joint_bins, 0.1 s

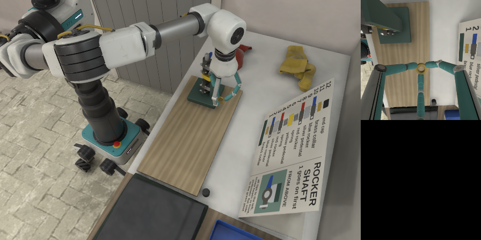R joints 121 4 -110 83 117 -77 97, 609 101 165, 1 0 -100, 90 -43 1, 22, tips 0 -16 198, 15 9 199, -16 9 199. Torso joints 281. Camera 843 -463 937, -33 45 -83, 85 53 -5

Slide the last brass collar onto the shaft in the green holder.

131 127 134 130 130 125 120 11 128 128 128 128 128 128 128 128 128 128
